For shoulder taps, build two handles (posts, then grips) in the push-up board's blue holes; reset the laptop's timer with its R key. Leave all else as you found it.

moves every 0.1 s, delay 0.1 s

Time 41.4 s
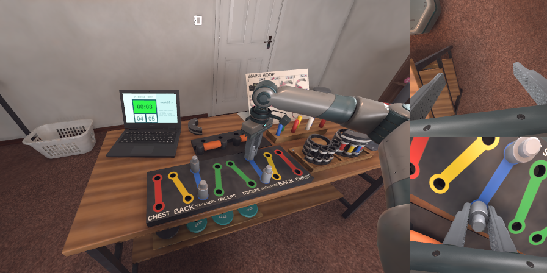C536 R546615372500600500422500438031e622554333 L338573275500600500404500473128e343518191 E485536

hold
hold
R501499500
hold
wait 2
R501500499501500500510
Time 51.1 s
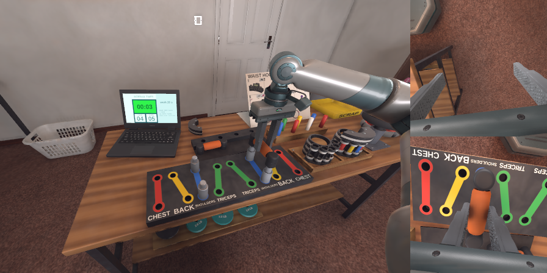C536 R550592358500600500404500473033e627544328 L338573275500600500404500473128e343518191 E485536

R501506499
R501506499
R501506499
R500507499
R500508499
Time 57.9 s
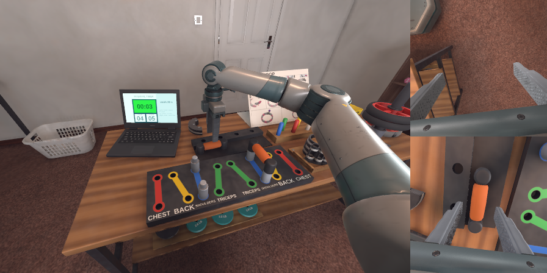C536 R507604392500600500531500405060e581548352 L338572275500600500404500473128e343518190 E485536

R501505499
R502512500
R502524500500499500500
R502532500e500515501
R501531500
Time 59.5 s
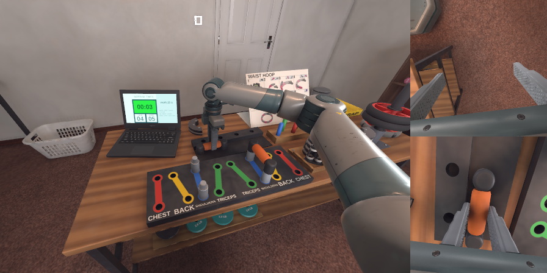C536 R507618392500600500531500405033e582555352 L338573275500600500404500473128e343518190 E485536

R501486499
R500479498500503500500
R500475497500507500500
R499473494500513500500
R498474490500518500500
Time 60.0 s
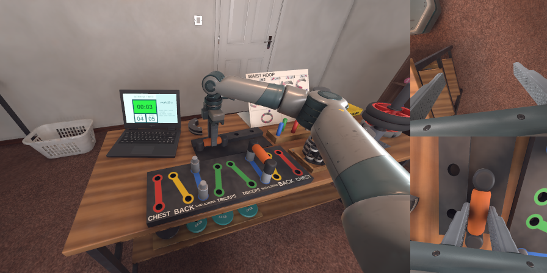C536 R507611392500600500526500403033e582553352 L338573275500600500404500473128e343518190 E485536

R497476484500521500500
R496477480500522500500e502486498
R495480476500522500500e502486498
R495482474500522500500
R494485473499522500500
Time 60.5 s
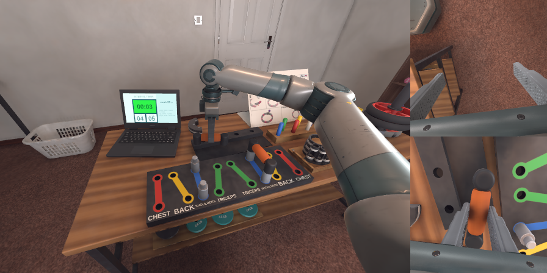C536 R505601384500600501494501400033e583546352 L338573275500600500404500473128e343518190 E485536

R494486473499523500500
R494487472499523501500
R494488471500523501500
R494489471500522500500
R493489471500522500500
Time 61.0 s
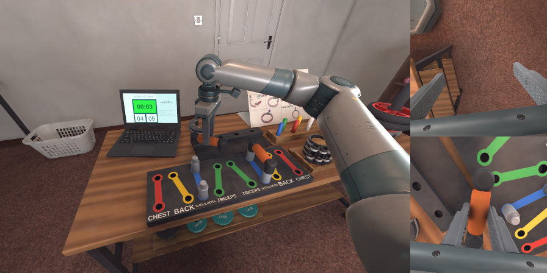C536 R502596373500600501463501407033e583543351 L338573275500600500404500473128e343518190 E485536

R493489471500523500500
R493489471499523500500
R494490471499523500500e496488499
R494490471499522501500
R494490471500522501500
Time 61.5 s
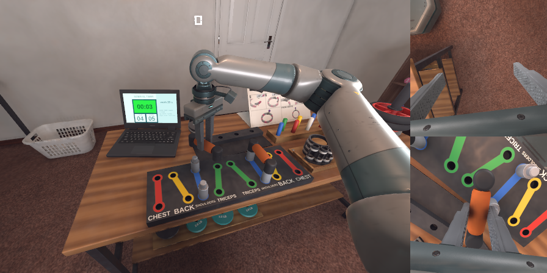C536 R498591359501600500431501428033e581538351 L338573275500600500404500473128e343518190 E485536

R494490471500523500500
R493491471500523500500
R493495471500523500500
R494501473500521500500
R496506477499519500500
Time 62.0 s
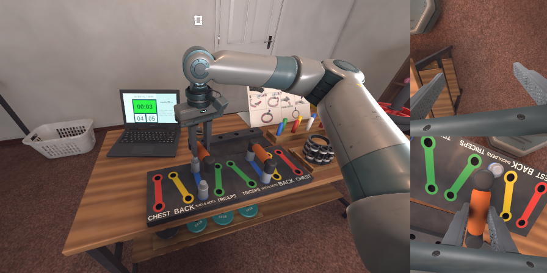C536 R495588347500600501410501456033e579533351 L338573275500600500404500473128e344518191 E485536

R498509485499515500500
R499508492499510501500
R500505497500505501500
hold
hold
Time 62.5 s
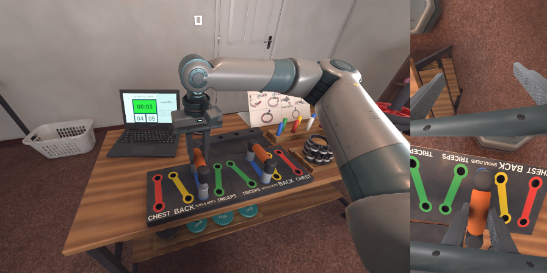C536 R493591342500600500404500473033e577533351 L338573275500600500404500473128e344517191 E485536

hold
R501501499
R501503499
R501506499
R501507499
R501507499
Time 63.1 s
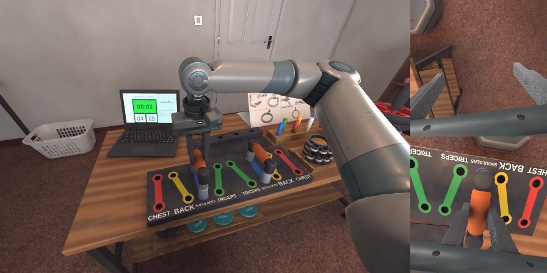C536 R493593342500600500404500473033e577533351 L338573275500600500404500473128e343518191 E485536

R501506499
R502506499
R502507499
R501507500
R501507500
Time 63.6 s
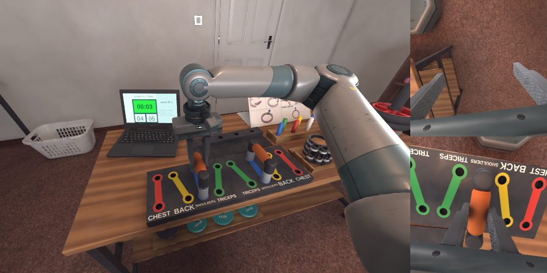C536 R494596342500600500404500473033e578536352 L338573275500600500404500473128e344518191 E485536

R501505500
R501503499
hold
hold
hold
R501500499500500500509
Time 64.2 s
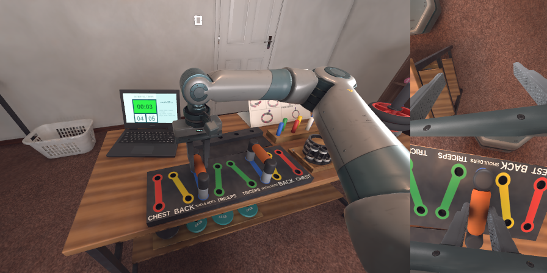C536 R493599342500600500404500473033e578537352 L338573275500600500404500473128e344518191 E485536

R501501499
R501502499
R501502500500500500509
R501502500
R501502500
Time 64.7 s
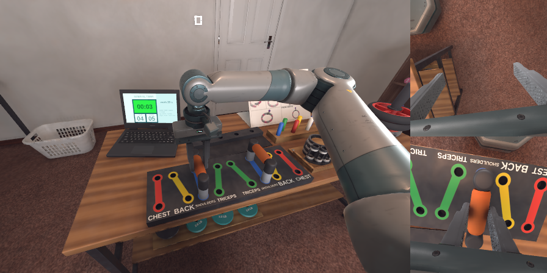C536 R493599342500600500404500473034e578538352 L338573275500600500404500473128e344518191 E485536

R501502499
R501503499
R501504499
R501505499
R501505499500500500509
hold
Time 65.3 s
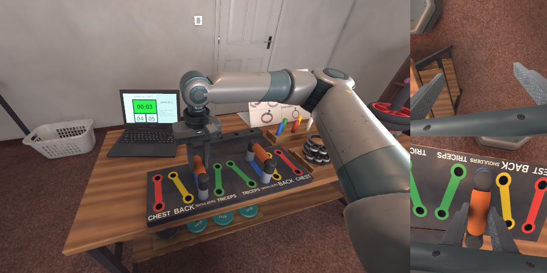C536 R493600342500600501404500473035e577538352 L338573275500600500404500473128e343518191 E485536

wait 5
R501499499
hold
hold
hold
R501499500500500500525
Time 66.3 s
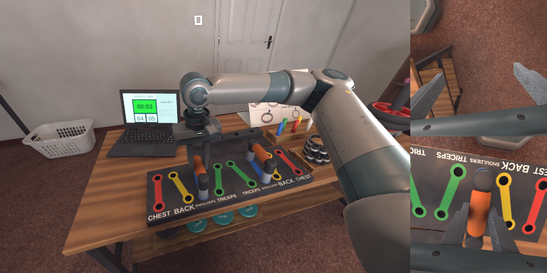C536 R493601342500600500404500473035e577538352 L338573275500600500404500473128e344517191 E485536

hold
hold
hold
R501498499
R501493499
R500483500500501501500
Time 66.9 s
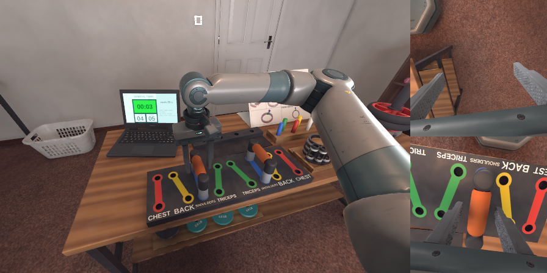C536 R493601342500600500404501473060e577538352 L338573275500600500404500473128e344517191 E485536

R497468503501501502500
R490460511503501504500
R477463524505502505500
R464475536506502506497
R456489545506503507500
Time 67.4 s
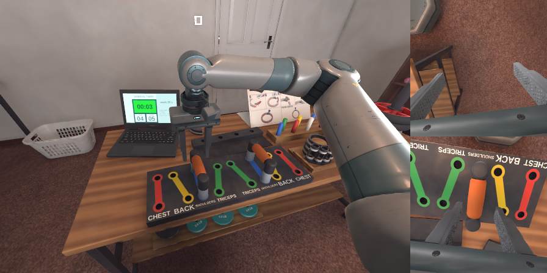C536 R490588346496600503403497474060e576532351 L338573275500600500404500473128e343518191 E485536

R453500548507503508497
R453507549507503508500e470508505
R453511549508503508497
R453513549508502508500
R453515548508502508497
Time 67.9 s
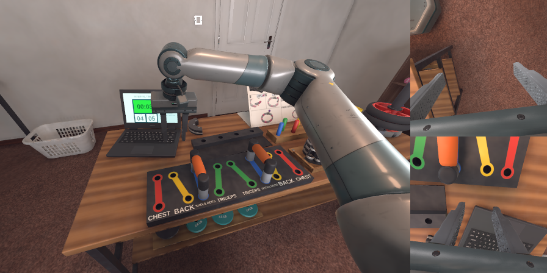C536 R469587367487598512403490478051e562533353 L338573275500600500404500473128e344517191 E485536

R453515548508503508500
R454514548508503509497e464516502
R454514549508503509500e465515500
R454514549508503508497
R453514548508503508500
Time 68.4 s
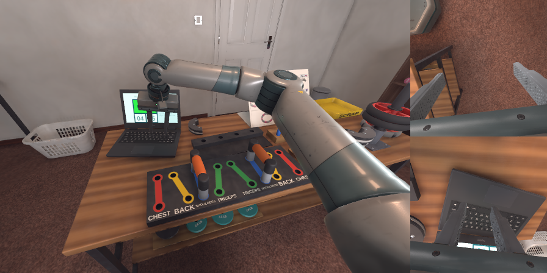C536 R450593386478595522404482480045e547540354 L338573275500600500404500473128e344517190 E485536

R453514548508502508497
R453514549508502508500
R455514548508503508497
R458515544508503508500e450517486
R465516536507502507497
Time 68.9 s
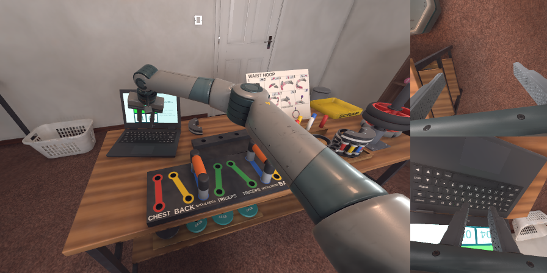C536 R427600410468589533406472482036e526548351 L339573275500600500404500473128e344517190 E485536

R477516524506502505500
R488513513504501504500
R496507505
hold
hold
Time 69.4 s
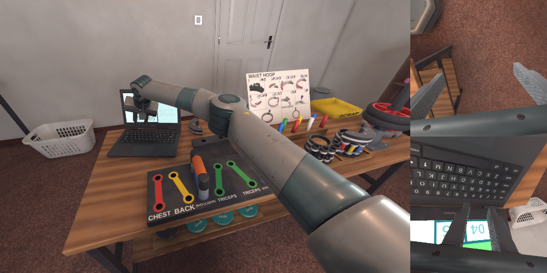C536 R417607420462584539407467482033e515553348 L339573275500600500404500473128e344517190 E485536

R501499499
hold
R501499499500500500467
hold
hold
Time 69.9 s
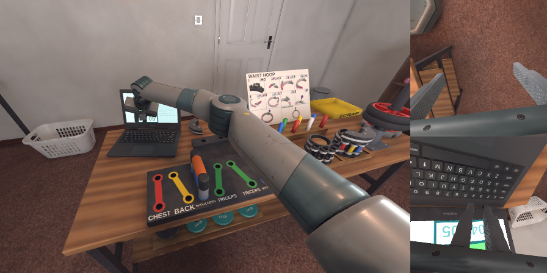C536 R417607420462584540408467482003e515554348 L339573275500600500404500473128e344517190 E485536

hold
R501500499
R499504499500501500500
R497511499500502500500
R497520499500503500500
R499525499500503500500
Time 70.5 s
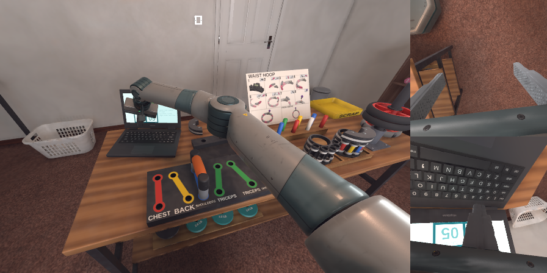C536 R417608420462584540407467482000e514555347 L339573275500600500404500473128e344517190 E485536

R500523498
R501518499
R501512499
R502509499
hold
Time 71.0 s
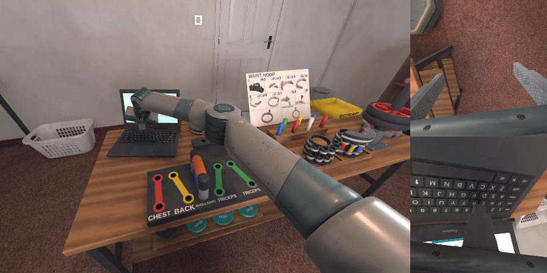C536 R416618420464584541407467485000e512560346 L339573275500600500404500473128e344517190 E485536

R502500499
R502495499
R502486498
R503471495
R506458489e510475504 Le500499502
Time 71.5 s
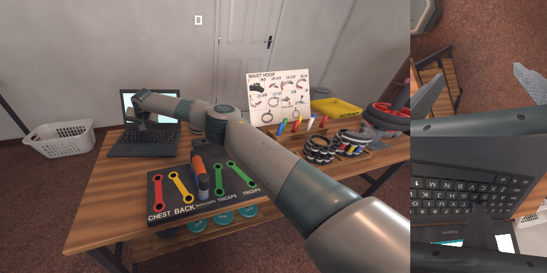C536 R416618420464584541407467485000e512560347 L339573275500600500404500473128e344517190 E485536

R510452479e520471508
R515452469e530469510
R519456461e534471510
R521459457
R521462454
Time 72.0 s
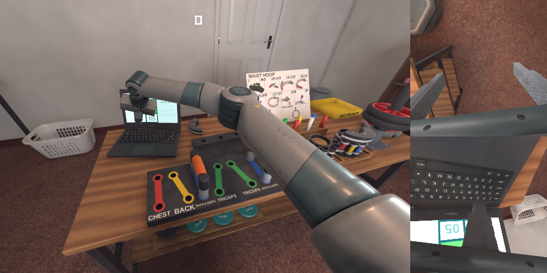C536 R420598411464583541407467485000e524547350 L339572275500600500404500473128e344517190 E485536

R521465454499500500540
R520469457499500500540
R518474463499500500540e519481501
R513480473499500500529
R508487482
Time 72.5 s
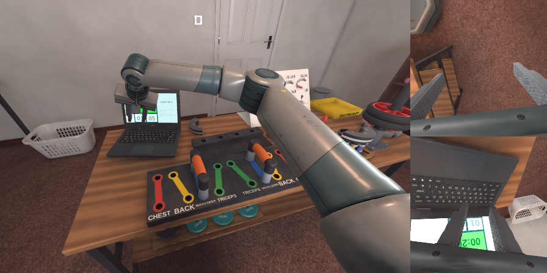C536 R428585394463583541407466485040e537537353 L339572275500600500404500473128e344517191 E485536

R505494491
hold
hold
hold
hold
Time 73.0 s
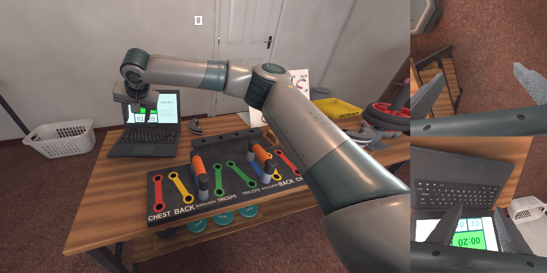C536 R430581388463584541407466485060e539535352 L339573275500600500404500473128e344517190 E485536

hold
hold
hold
hold
hold
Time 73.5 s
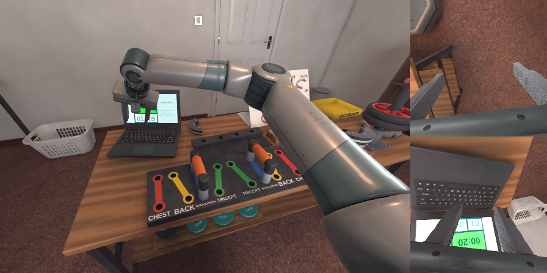C536 R430581388463584541407466485060e539535352 L339573275500600500404500473128e344517190 E485536

done
